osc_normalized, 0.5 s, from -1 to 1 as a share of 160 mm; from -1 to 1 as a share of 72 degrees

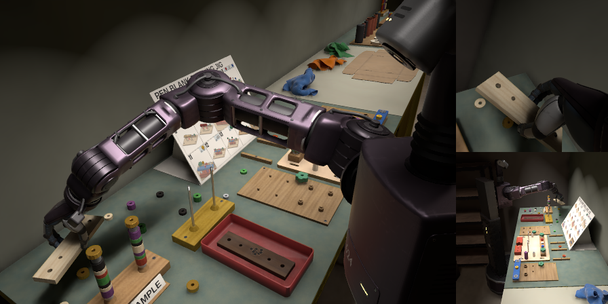R 626 -186 89, 0 0 -100, 97 -23 0, 41, tips 12 12 104, 20 66 105, 6 66 105, -8 35 47, -18 33 43. Base. Camera 305 341 588, -1 -86 -51, -100 4 -5

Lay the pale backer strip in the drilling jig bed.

[0.006, 0.014, 0.000, -0.002, 0.000, 0.003, 0.35, 0.000, 0.000, 0.000, 0.000, 0.000, 0.000, 0.000, 0.000, 0.000, 0.000, 0.000, 0.000, 0.000, 0.000, 0.000, -0.035, -0.056, -0.018]
